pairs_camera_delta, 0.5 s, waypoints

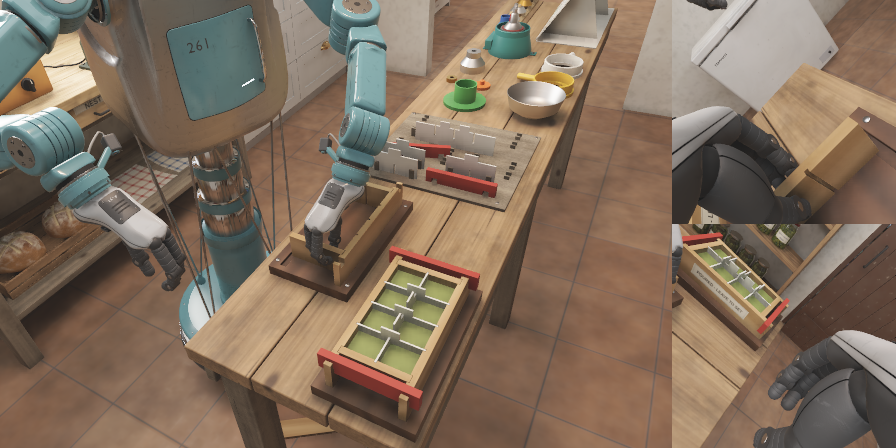R -247 69 724, 6 77 64, 86 28 -42, 28, tips 15 25 125, 24 68 126, 6 68 125. L -15 51 916, 6 78 63, 58 -54 61, 10, tips 15 -31 125, 24 -57 126, 7 -55 126. Base. Camera 1479, -6 -77 -63

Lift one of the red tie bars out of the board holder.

R: position x=+0 y=+0 z=+0 thumb thumb_x=+0 thumb_y=+0 thumb_z=+0 index index_x=+0 index_y=-1 index_z=-1 middle middle_x=+0 middle_y=+0 middle_z=+0 | L: position x=+0 y=+0 z=+0 grip=+12 thumb thumb_x=+0 thumb_y=+2 thumb_z=-1 index index_x=+0 index_y=-7 index_z=+0 middle middle_x=+0 middle_y=-9 middle_z=+0 | base forward=+0 left=+0 turn_left=+0.0
